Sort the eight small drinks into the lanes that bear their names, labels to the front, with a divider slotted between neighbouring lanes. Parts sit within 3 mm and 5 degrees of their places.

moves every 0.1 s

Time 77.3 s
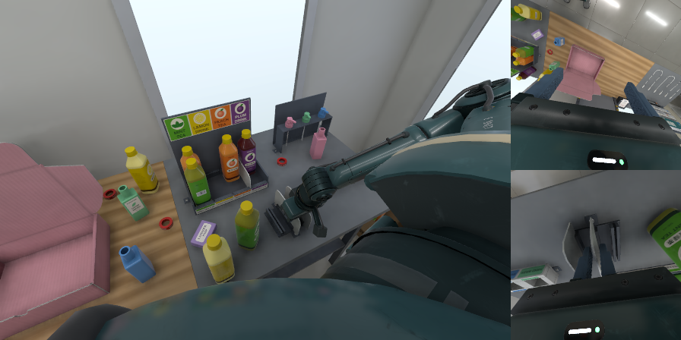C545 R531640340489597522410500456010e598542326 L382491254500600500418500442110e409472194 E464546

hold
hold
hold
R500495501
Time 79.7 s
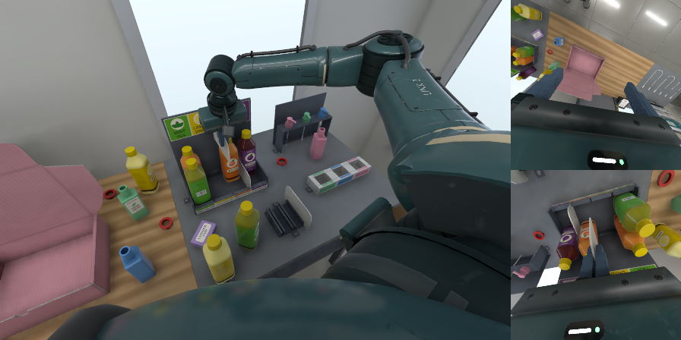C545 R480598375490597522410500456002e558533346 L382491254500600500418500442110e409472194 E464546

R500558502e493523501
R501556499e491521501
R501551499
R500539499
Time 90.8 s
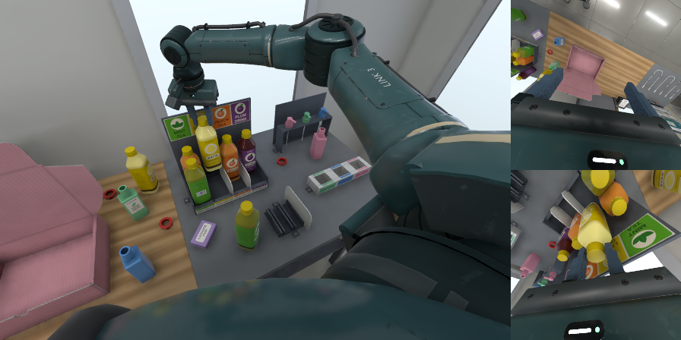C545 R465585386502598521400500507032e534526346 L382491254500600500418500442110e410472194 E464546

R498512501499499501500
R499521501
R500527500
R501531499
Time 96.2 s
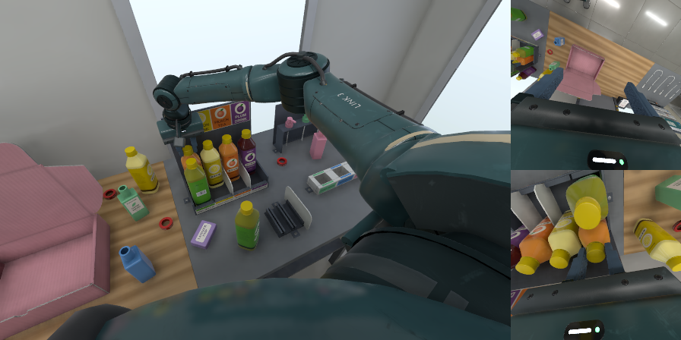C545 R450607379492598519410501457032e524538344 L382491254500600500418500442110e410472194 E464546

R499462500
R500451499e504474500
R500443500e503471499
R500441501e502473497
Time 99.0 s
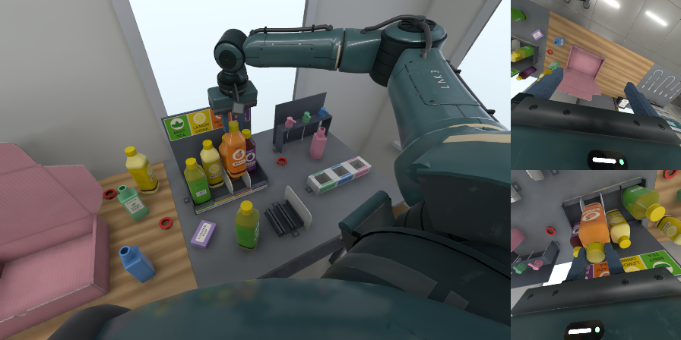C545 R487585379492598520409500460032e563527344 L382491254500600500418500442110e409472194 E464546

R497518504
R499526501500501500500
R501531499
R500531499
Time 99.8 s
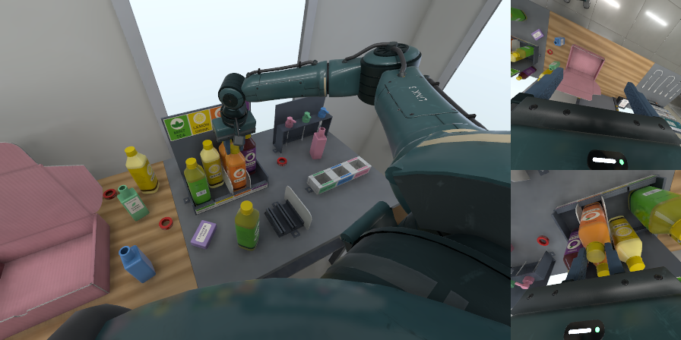C545 R487607380492598520408501461032e560536346 L382491254500600500418500442110e410472194 E464546

hold
R500499499
hold
hold
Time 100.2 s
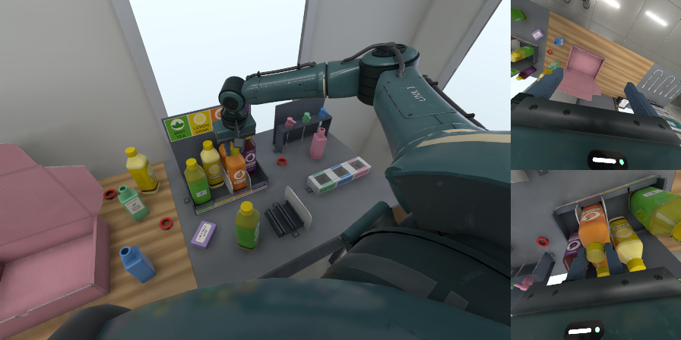C545 R487608380492598520408500461032e560536346 L382492254500600500418500442110e409472194 E464546

R500500500500500500520
hold
hold
hold
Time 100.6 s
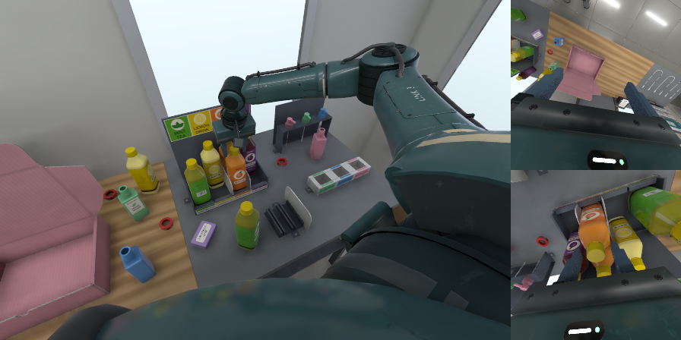C545 R486608380492598520408500461052e559536346 L382492254500600500418500442110e409472194 E464546

R501499500
R500491500
R500482500500499500500
R499474499500497500500
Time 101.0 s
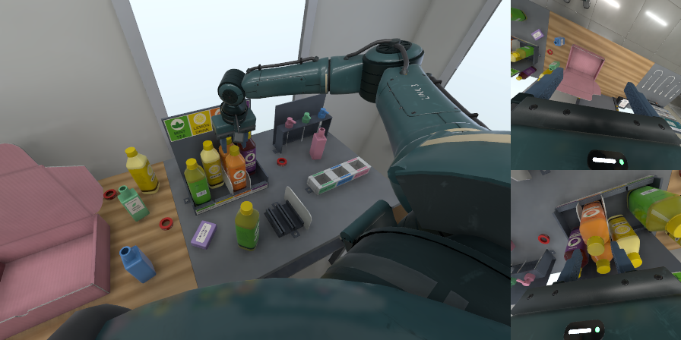C545 R487603380492598520408501460052e560535346 L382492254500600500418500442110e409472194 E464546

R497470499500494500500
R495476498500489499500
R492487497500483500500
R489496496500477500500
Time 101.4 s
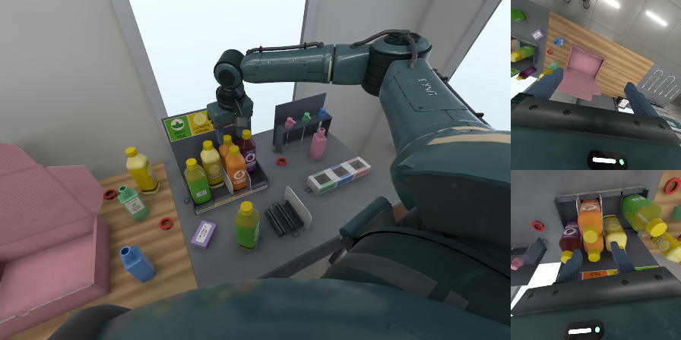C545 R484594379489598519416501445052e561532345 L382492254500600500418500442110e409472194 E464546

R488501494500473500500e495500501
R487503494500471500500e494499501
R487503494500470500500
R487502493500471500500
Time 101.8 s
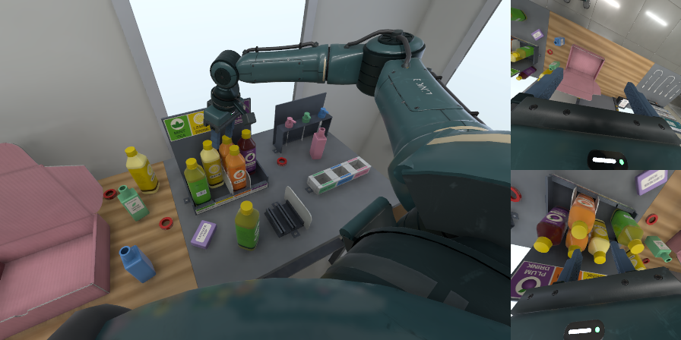C545 R478595376482598511452501412052e559532346 L382491254500600500418500442110e409472194 E464546

R488502493499471500500
R488503493499470500500
R488503493500470500500
R488503493500470500500
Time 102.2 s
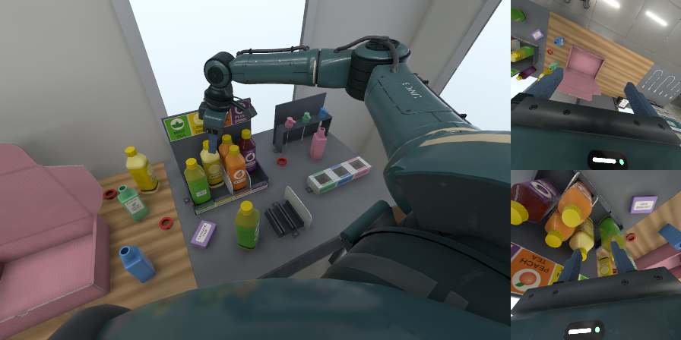C545 R473596373479598502496501400052e555534347 L382491254500600500418500442110e409472194 E464546

R488502494500471500500e487502501
R488502494500471501500e486501501
R489503493500471501500e486503501
R489503493500471500500e482505501
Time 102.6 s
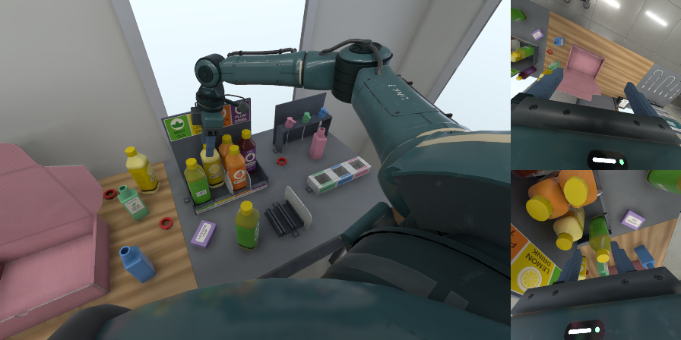C545 R467597370480598492539500408052e548535347 L382491254500600500418500442110e409472194 E464546

R489502494500470500500e481504500
R489502494500470500500e481502500
R489503493500470500500
R490503493500470500500
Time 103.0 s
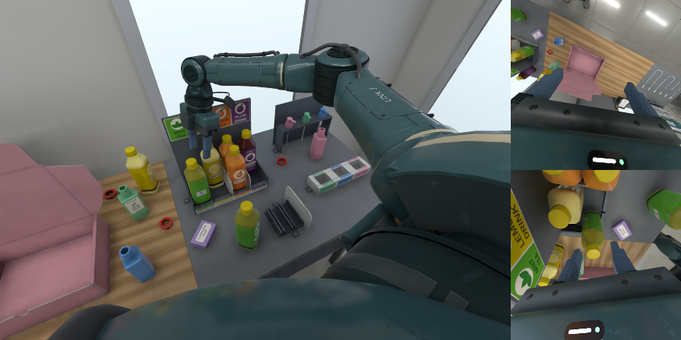C545 R463598368485598485572500431052e540537347 L382491254500600500418500442110e409472194 E464546

R490503494500471500500
R490502494500471500500
R490502494500471500500
R491502495500473500500
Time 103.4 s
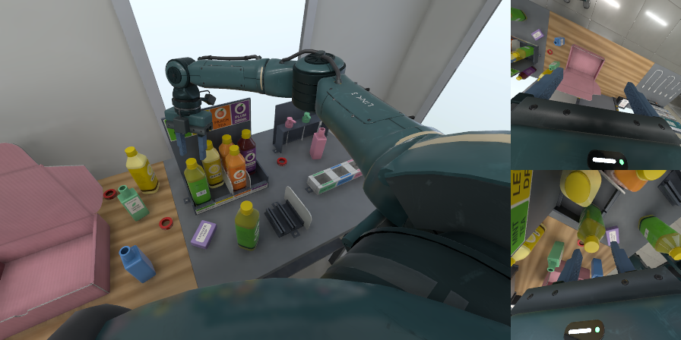C545 R459599365493598479595500469052e530539346 L382491254500600500418500442110e409472194 E464546

R492502496501477500500
R494502498501484500500e489498496
R496501498500490500500e493497497
R498500499500495500500
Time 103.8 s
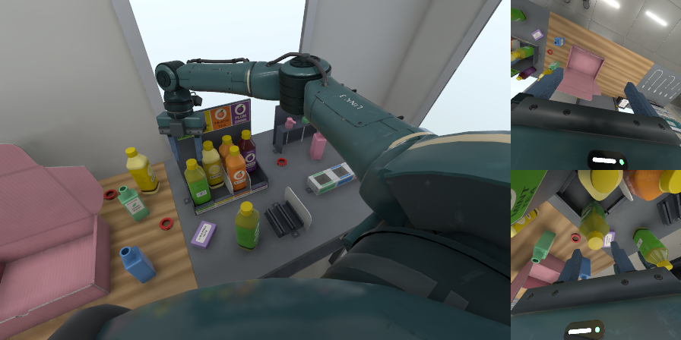C545 R456600364499598479600500495052e524540344 L382492254500600500418500442110e409472194 E464546

hold
hold
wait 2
R500508500
R501516500
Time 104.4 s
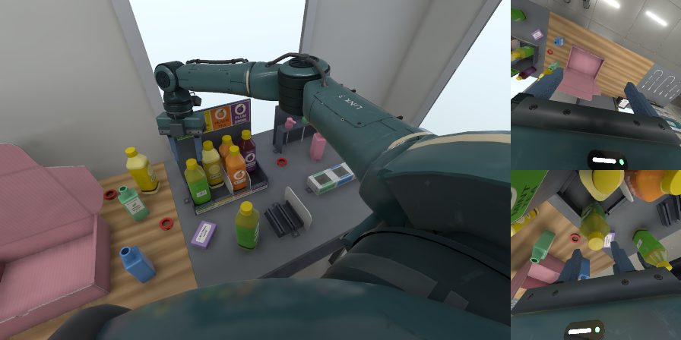C545 R456601364499598479600500496052e524540344 L382492254500600500418500442110e409472194 E464546

R501519500
R500517499
R500510499
hold
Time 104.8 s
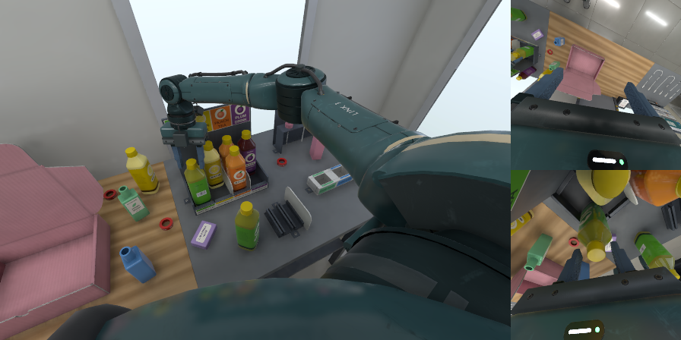C545 R456608364499598479600500496052e523544344 L382492254500600500418500442110e409472194 E464546

hold
R500500500
R500500500500500500460
R500500500500500500460
R500500500500500500460
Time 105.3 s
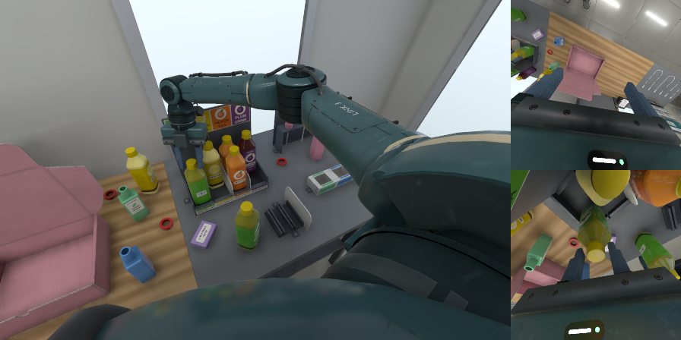C545 R456608364499598479600500496038e523544344 L382492254500600500418500442110e409472194 E464546

R500500500500500500462
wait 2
R500499500
R500492500
R500482500
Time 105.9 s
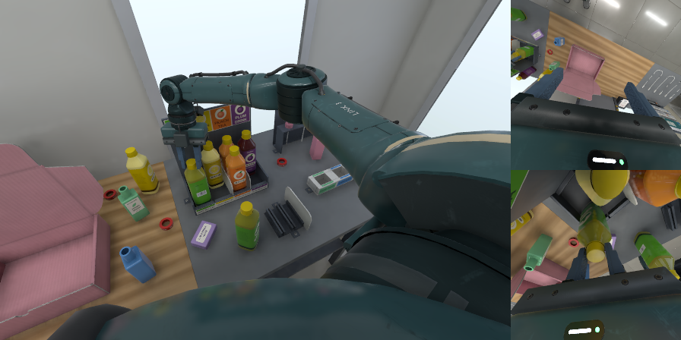C545 R456608364499598479600500496032e524544344 L382492254500600500418500442110e409472194 E464546

R499467500
R499456501500501501500e503478502 Le500501500
R499455501500505501500e502477502
R499459502500510500500e502481501
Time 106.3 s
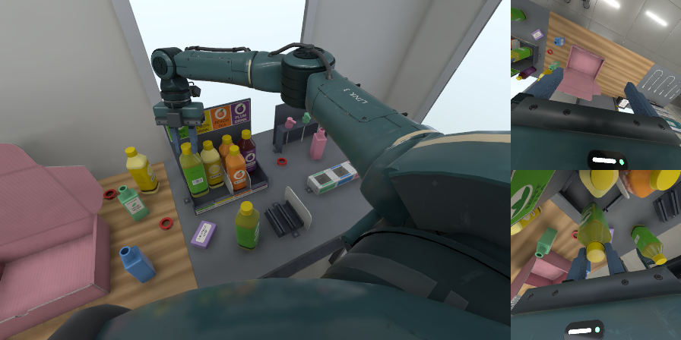C545 R456594364499598479600500494032e525535344 L382492254500600500418500442110e409472194 E464546

R497468502500517500500e505485500
R497475504500525500500e506488501
R497482504500529500500e509490501
R496487504500529501500
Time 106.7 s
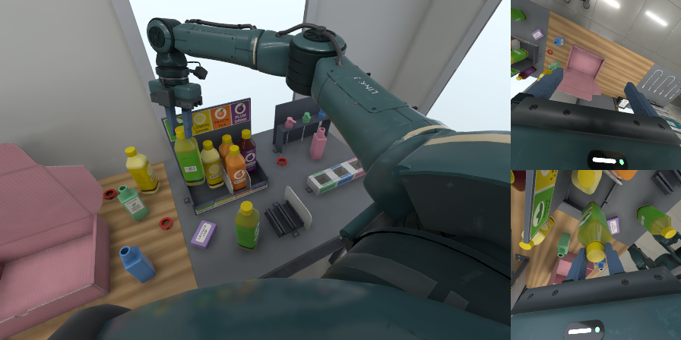C545 R455580365492598480591500460032e527530345 L382491254500600500418500442110e409472194 E464546

R496489505500530500500
R497489505500530500500
R497488505500530500500
R497488505500530500500e506490500
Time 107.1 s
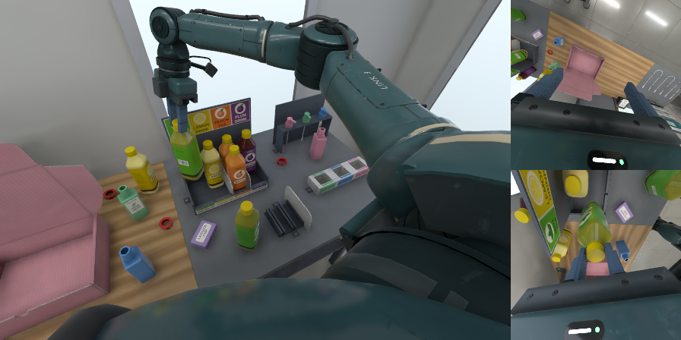C545 R453576368483598486564500423032e531528345 L382491254500600500418500442110e409472194 E464546

R497489504500530500500e505490500
R498489505500530499500e504491499
R498488505500530500500e504490499
R497488505500531500500
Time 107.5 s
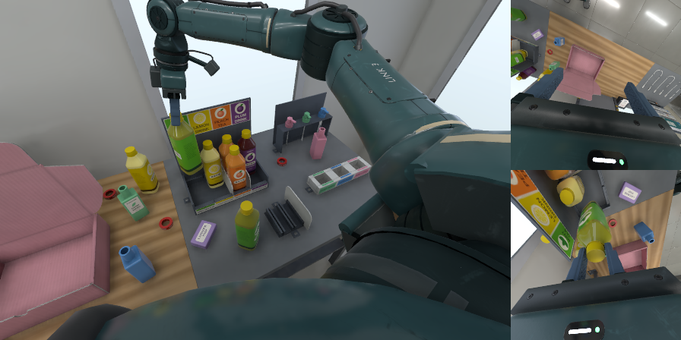C545 R452571370479598495523500403032e533523345 L382491254500600500418500442110e409472194 E464546

R498489505500530500500
R498489505500530500500
R499488505500530500500
R499488505500530500500e496488497
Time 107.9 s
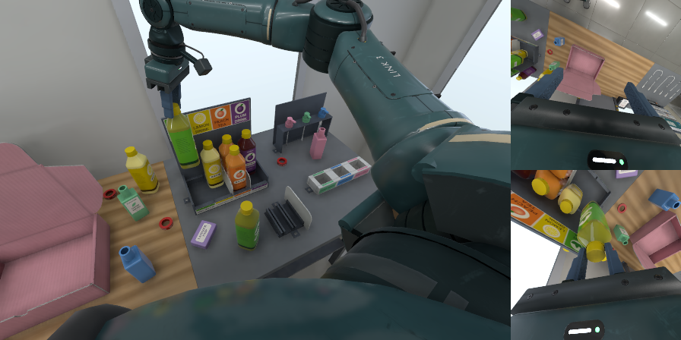C545 R451567372479598505476500403032e533520344 L382491254500600500418500442110e409472194 E464546

R498488505500530500500e495488496
R498488505500531500500e493489496
R499489505500530500500e492490496
R500489505501530500500e493490495
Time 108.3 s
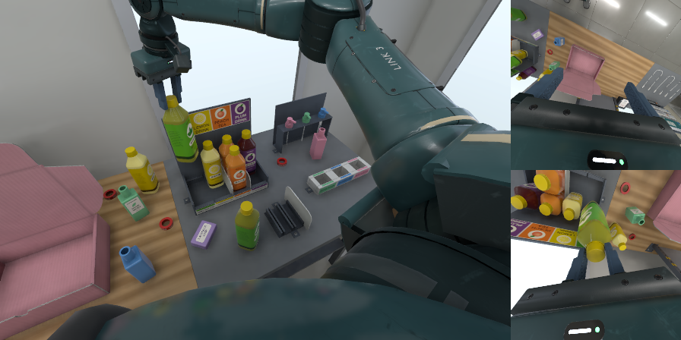C545 R451564374483598512440500420032e530516343 L382491255500600500418500442110e409472194 E464546

R499488504501530500500e490490494
R499488504500530500500e488492494
R499488504500530500500e488492493
R500490504500530500500e488493493
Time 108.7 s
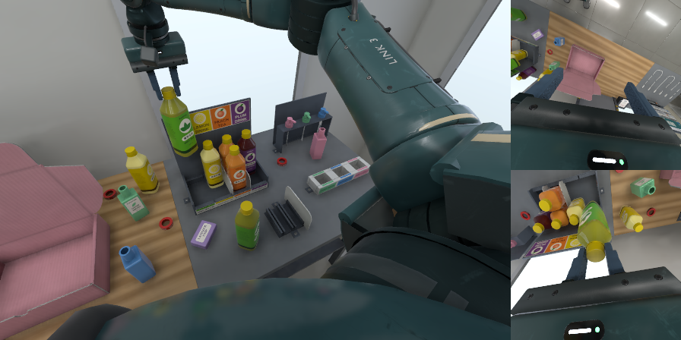C545 R450559377492598520408500460032e525512340 L382491254500600500418500442110e409472194 E464546

R500494504500529500500e486496494
R500500503500527501500e487499496
R500514502501521500500
R500528501501515500500
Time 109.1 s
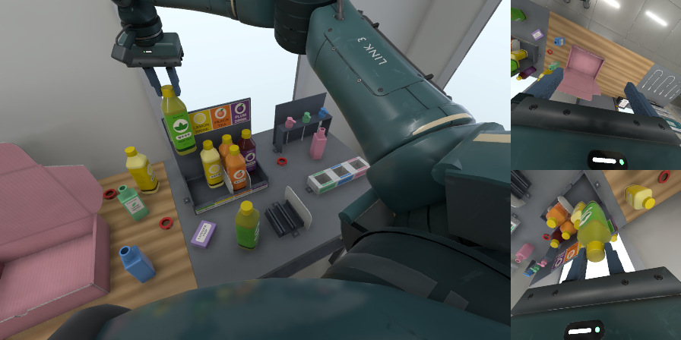C545 R450560379500598522400500499032e519512339 L382491254500600500418500442110e409472194 E464546

R500543500500509500500
R501552500e499522507
R501552499e499520505
R501544499
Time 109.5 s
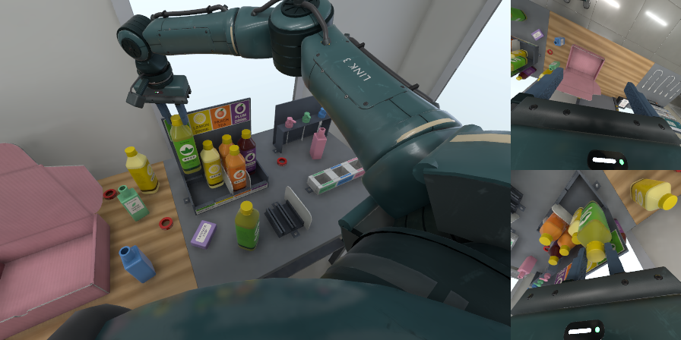C545 R450579379501598522400500507032e519521341 L382491254500600500418500442110e409472194 E464546

R501532499
R500519499
R500508499
hold
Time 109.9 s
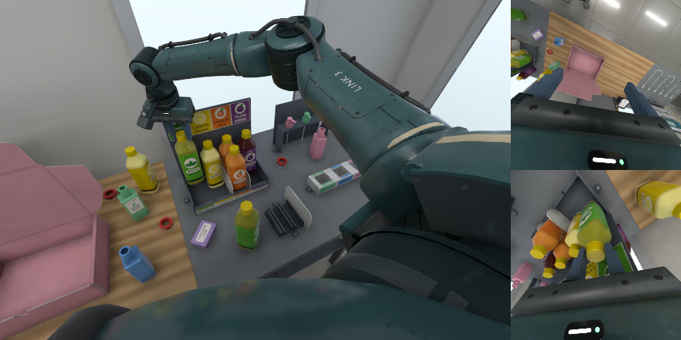C545 R450593379502598521400500507032e519526342 L382491254500600500418500442110e409472194 E464546

hold
hold
R499504502
R498511503501501500500
